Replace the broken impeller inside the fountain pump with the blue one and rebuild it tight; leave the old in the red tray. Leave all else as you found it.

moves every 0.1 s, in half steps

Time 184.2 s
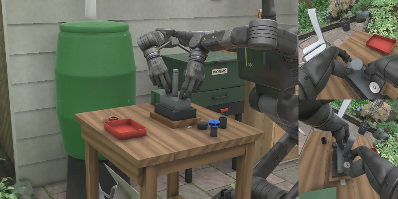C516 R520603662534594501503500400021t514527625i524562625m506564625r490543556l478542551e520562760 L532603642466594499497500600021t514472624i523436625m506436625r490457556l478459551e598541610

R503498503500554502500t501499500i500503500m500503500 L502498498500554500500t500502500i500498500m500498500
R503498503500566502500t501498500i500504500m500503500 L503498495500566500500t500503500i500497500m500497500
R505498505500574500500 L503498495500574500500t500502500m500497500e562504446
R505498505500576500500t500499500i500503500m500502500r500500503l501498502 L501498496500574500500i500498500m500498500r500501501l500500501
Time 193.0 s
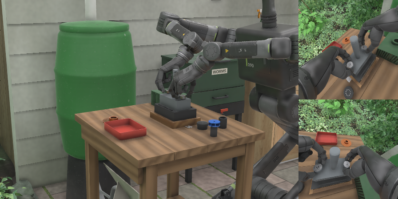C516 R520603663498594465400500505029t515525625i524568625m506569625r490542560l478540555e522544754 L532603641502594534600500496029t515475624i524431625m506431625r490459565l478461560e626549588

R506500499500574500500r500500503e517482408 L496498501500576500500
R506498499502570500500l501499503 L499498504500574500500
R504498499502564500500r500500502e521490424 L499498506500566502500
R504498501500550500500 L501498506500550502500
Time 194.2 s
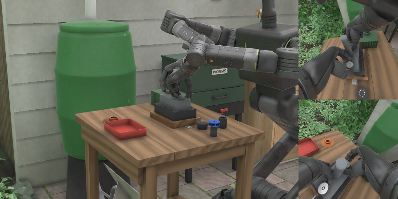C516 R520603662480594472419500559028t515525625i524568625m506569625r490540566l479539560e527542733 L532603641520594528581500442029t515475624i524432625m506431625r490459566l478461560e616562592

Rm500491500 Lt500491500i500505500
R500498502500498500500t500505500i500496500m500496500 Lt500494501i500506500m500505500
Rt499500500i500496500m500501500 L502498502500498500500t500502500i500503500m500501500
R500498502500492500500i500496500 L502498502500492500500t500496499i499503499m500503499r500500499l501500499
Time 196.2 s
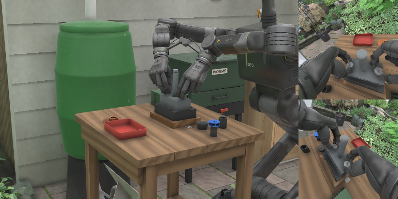C516 R520603662531594486457501410018t516530624i524563625m506563625r490541557l478541551e521552769 L533603641469594514542500591017t515470624i524439625m506437625r490458556l478459552e609545599

R501498496498428500500 L503498503500428500500
R501496496500432500500 L503498503500434500500e444494555
R503496495500446500500 L502498502500448500500t502484495i499506498r500499499l500499499
R503496497498460500500 L504498501500462500500
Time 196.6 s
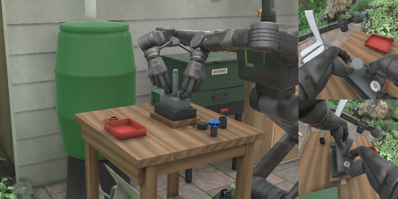C516 R520603662535594501504500400018t516530624i524563625m506563625r490542556l478541551e520561761 L532603642466594498496500600017t514470624i524439625m506437625r490458556l478458551e598543609

R503496497498478502500 L504498499500478500500
hold
hold
Rt499513496i499494498m500494498r500501499 Lt501487496i499505499m500506498
R502496500502502500500t500505498i500498499m500498499 L502498500500504500500t500495499i500502500m500502499
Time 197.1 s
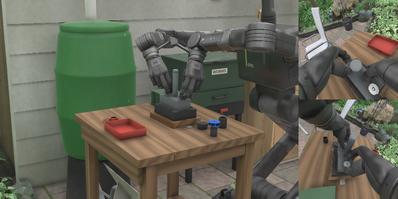C516 R520603662534594503510499401018t515530624i524563625m506563625r490542556l478541551e519562759 L532603642466594496489500599017t515470624i524439625m506437625r490457555l478458551e596544611

R502498500500512500500t500499500i500501500m500501500r500499500 L502498498500512500500t500501500i500499500m500499500
R502498502500524500500t500499500i500501500m500501500r500499500 L503498497500524500500t500501500m500499500
R503498503500540500500t500499500i500502500m500502500 L503498497500540500500t500502500i500498500m500498500
R503498503502554500500t500499500i500503500m500502500 L503498497500554500500t500501500i500497500m500497500e544492458
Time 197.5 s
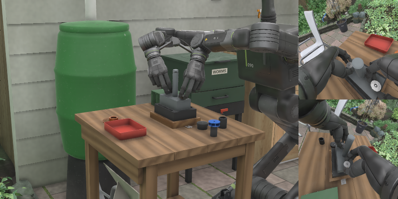C516 R519603662534594498495500400022t515528625i524565625m506565625r490542556l478541551e520561763 L532603641466594501505500600022t515473624i524437625m506435625r490457555l478458551e600544608

R503498503500566502500t500497500i500504500m500504500 L501498496500566500500t500503500i500496500m500497500
R505498503500574502500m500502500 L501498496500574502500
R507498503500576500500m500501500r500499502l500499501e510442520 L501498496500576502500r500500501
R507498503500574498500r500498503l500499503e506468509 L501498496500574500500i500499500m500499500r500501502l500501501
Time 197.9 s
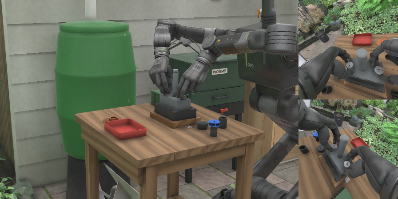C516 R520603662529594483450500413028t515525625i524569625m506568625r490542557l478541551e521552770 L532603641470594517550500587028t515475624i524433625m506432625r490457556l478458551e612544597

R505498503500576500500m500501500r500499505 L499498496500576500500i500499500r500502506l501502505
R503500503500580500500 L497498497502580500500i500498500m501499500r500501504l501503505e562516462
R504496501500582500500r500499503l501498503 L497498497502580500500r500501507l501501505
R504496501500582500500r500500502l501498503 L499496496500580500500l500501504
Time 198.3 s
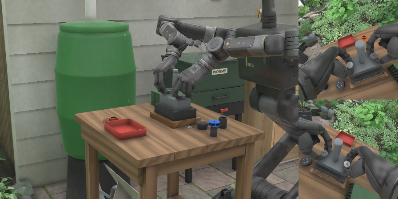C516 R520603663517594471413500451029t515525624i524569625m506568625r490540562l478540555e521548767 L532603641484594530587499549029t515476624i524431625m506431625r490459562l479461556e624547590

R504496501500580500500m501500501r500500502 L498498498500578500500r500500504l500500503
R504498501500578500500r500500502l500500502 L496496499500578502500r500500502
R506498501500576500500r500500502e506486415 L496496501500576502500
R506498501500578500500r500500502 L496498501500576502500i499500500l501500501e478560501
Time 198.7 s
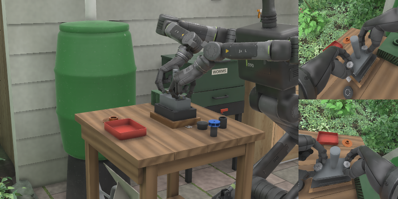C516 R520603663500594465400500501029t515525624i524569625m507569626r490540564l479538558e522546753 L532603641501594534600500498029t515476624i524431625m507431625r490460566l478461559e626552587

R506496499500576500500l500500501e519476408 L498498502500576500500
R506498499502570500500 L499500504500572500500
R504496499502558500500l500501501 L499494504500560502500
R505500503502544500500 L501498506500546502500
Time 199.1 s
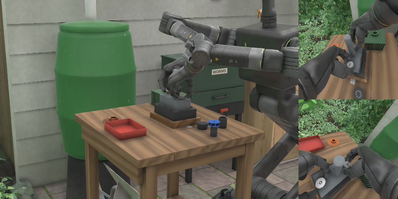C516 R520602662485594469410500543029t515525625i524569625m507569626r490540566l478538559e525544737 L532603641515594531590500457029t515476624i523431625m507431625r490460566l479461560e619562590

R503500503500530500500 L501498506500530500500
R502498502500516500500 L501498504500516500500
hold
hold
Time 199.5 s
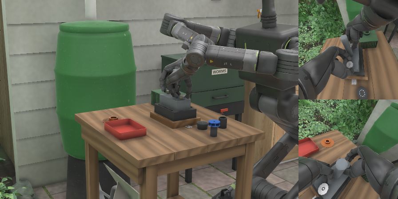C516 R520603662480594473419500559029t515525625i524569625m507569626r490540566l478539559e526545733 L532603641520594528581500441029t515476624i523431625m507431625r490460566l479461560e615564592

hold
hold
hold
L501498504
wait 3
Rt500505500i500495500m500494500 L501498504t500495500i500504500m500505500
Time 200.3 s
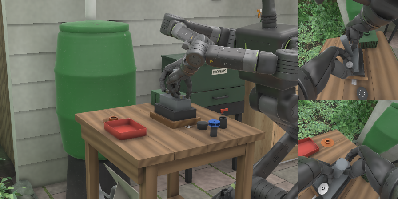C516 R520603662480594473419500559028t515525625i524569625m507568626r490540566l478539559e526545733 L532603641520594528581500441029t515476624i523431625m507432625r490460566l479461560e615564592

R501498504 Li500509500
R501498504500498500500t500505500i500495500m500494500 L501498504498498500500t500495500i500504500m500505500
R502498502498496500500t499500500i500495500m499500499 L500498502498496500500t500495500i500504500m499500500
R502498502498488500500t500505498i499499499m499497498 L502496502500488500500t500496499i500501500m500502499
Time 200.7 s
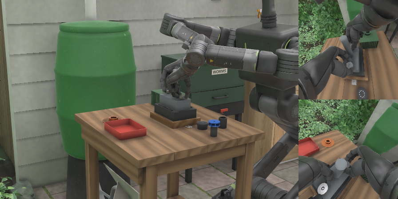C516 R520603663480594472418500558021t515528625i524563626m507565626r490540566l478539559e526545734 L532603641519594527582500442020t515472625i523437625m506435626r490460566l479461560e615563592

R500498502500480500500t501511496i499496498m499493497r500501498l501500498 L502498502500478500500t501490497i500504499m500505498r500500498l500500498
R501498504500466500500t501512496i499495498m500492497r500500497e491492537 L504498499500460500500t502484495i499507498m500508497r500500497
R499498504500454500500t500511498r500500497l501500497 L504498501500446500500t502483495m499508497r500500497l501500497
R499498504500440500500t500510498m500493498r500500497 L506498501500432500500t502483495i499508498m499509497r500500497e541458483
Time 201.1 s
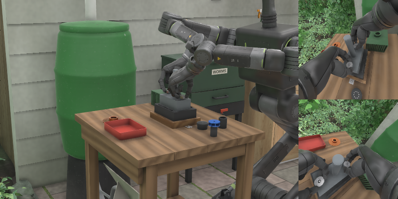C516 R520603662486594469408500539018t516530624i524563625m506564625r490540563l479539557e524544740 L532603641513594532593500463018t515470624i524438625m506436625r490460564l479461557e621561589

R497498503500434500500r500500497l500500498 L504498501500426500500r500500497l501500497
R497498503500432500500r500500497l500500498 L506498501500426500500t502486496i499506498m500508497r500500497
R498498502498434500500t499510497r500500497l500501498e490508578 L507498503500426500500t502489497i498505498m500507498r500500497l500500498e508474500
R498498500498432500500l500501498 L507498503500424498500r500499497l500500498
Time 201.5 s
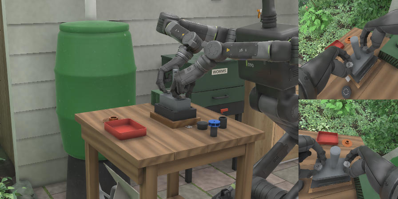C516 R520603663503594466401500490018t516530624i524563625m506564625r491540559l479540554e522545755 L532603641494594533598500518018t515470624i524438625m506436625r490460560l479461554e627552587

R498498500500430500500t498511497r500501498l500501498 L505498503500418500500t502487496i499507498m500508497l500499498
R498498500500428500500l500501498 L505498503500416500500t502485496i499508498m500509497r500499498l500499498
R498498500500426498500r499501498e501514555 L505498503500416500500t502484495i499509497m500510496
R498498500500426498500t499513496i499495498m500492497r499501499l500501499 L505496505500416500500r500499498l500499499
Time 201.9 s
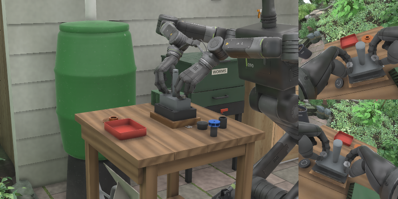C516 R520603663520594472417500444018t516530624i524563625m506564626r490541557l478541552e522548768 L532603641477594525574500567017t515470624i524438625m507436625r490459557l479460552e621550590

R500498498500426500500t499514496i499494499 L505496505500418500500
R500498498498428500500t499515495i499493498m500491496r500502499 L503498505500418500500r499499499l500499499
R500498498498428500500 L503498505500418500500e422484564
R500498498500426500500t499513496i499495498m500492497 L503496505500422500500
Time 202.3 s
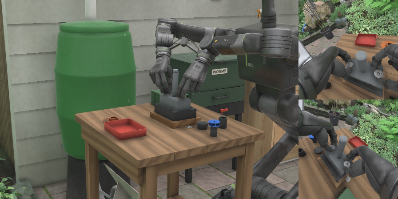C516 R520603662530594484454500411017t516530624i524562625m506564625r490543556l478542551e521552771 L532603642467594509527501596017t514470624i524439625m507436625r490458556l478458551e607547600

R501498496500426500500t499515495i499494498m500491497 L503496505500430500500e439488560
R503498495500430500500 L503498505500444500500
R503496497498438500500 L503496503500458500500e469490537
R503496497498450500500m500492497 L502496502502476500500
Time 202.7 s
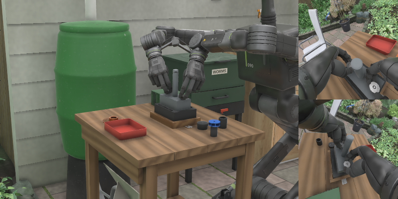C516 R520603662534594497492500400018t515530624i524562625m506564625r490543556l478542551e520560764 L532603642465594497494501600017t514470624i524439625m507436625r490458556l478458551e597546610

R504498499500462500500t498510497i499496499m500494498 L502496502
R504498499500476502500 L502498502500498500500t504487496i498506498m499508497r500499500
Lt504489497i498505498m499507497
R502498502500498500500
